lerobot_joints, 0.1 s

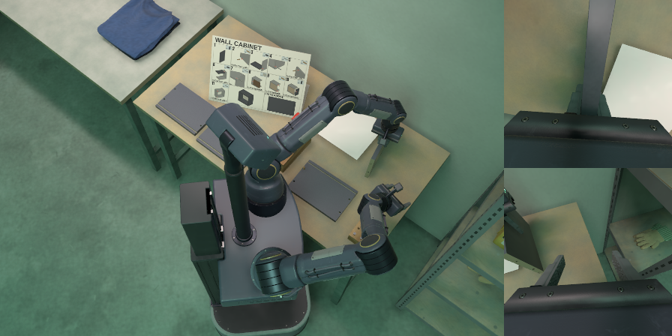R joints -9 56 25 106 45 -33 109, 546 87 183, 66 39 -65, 51 -86 0, 80. L joints 8 52 -16 73 -8 50 43, 560 357 100, -1 0 -100, -82 58 0, 16. Torso joints 573. Base. Camera 15 -620 1924, 0 45 -89, 99 -9 -4
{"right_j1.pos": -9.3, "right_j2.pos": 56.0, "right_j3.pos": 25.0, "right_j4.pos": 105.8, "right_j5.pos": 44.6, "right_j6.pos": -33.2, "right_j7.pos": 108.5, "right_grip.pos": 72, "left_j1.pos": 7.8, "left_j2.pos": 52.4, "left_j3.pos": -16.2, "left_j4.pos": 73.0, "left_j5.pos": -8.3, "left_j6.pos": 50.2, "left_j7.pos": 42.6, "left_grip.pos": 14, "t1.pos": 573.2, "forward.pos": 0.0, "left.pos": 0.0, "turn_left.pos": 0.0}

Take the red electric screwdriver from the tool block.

{"right_j1.pos": -9.3, "right_j2.pos": 56.2, "right_j3.pos": 25.2, "right_j4.pos": 106.0, "right_j5.pos": 44.0, "right_j6.pos": -32.5, "right_j7.pos": 108.1, "right_grip.pos": 72, "left_j1.pos": 7.7, "left_j2.pos": 51.8, "left_j3.pos": -16.2, "left_j4.pos": 73.1, "left_j5.pos": -8.3, "left_j6.pos": 50.6, "left_j7.pos": 42.5, "left_grip.pos": 0, "t1.pos": 573.2, "forward.pos": 0.1, "left.pos": 0.1, "turn_left.pos": 0.0}
